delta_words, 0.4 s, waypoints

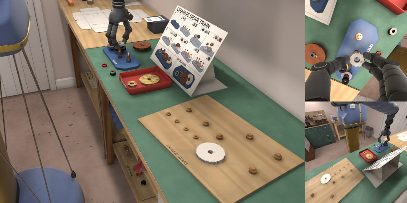R -159 609 1504, -1 100 0, -67 0 -74, 33, tips 0 -28 176, 15 28 178, -15 28 178. Base. Camera 1571, 0 54 84, 100 -1 0

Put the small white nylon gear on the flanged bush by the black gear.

R left 1 down 13 away 2 tipaway 0 close 15t500513496i500490497m500490497 B500500500
